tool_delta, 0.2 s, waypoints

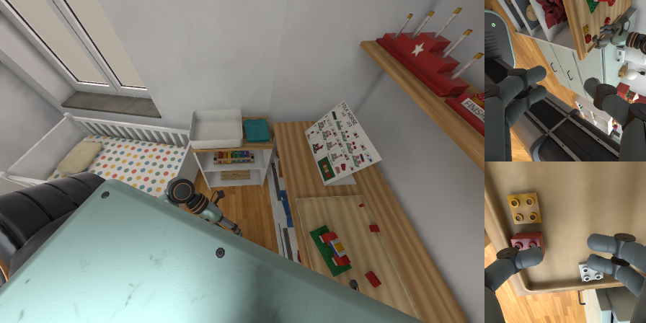R 385 829 -126, 0 100 1, 100 0 -3, 41, tips 0 -30 129, 12 28 130, -12 29 131. L -31 596 98, 63 68 -37, 62 -73 -30, 39, tips 0 29 146, 12 -28 147, -12 -28 147. Base. Camera 868, 0 84 54, 100 0 0

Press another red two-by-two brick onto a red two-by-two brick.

R491478503t500501501i500500500m500500500 L500500500500500500499t500500500i500500499m500500499 B500500500
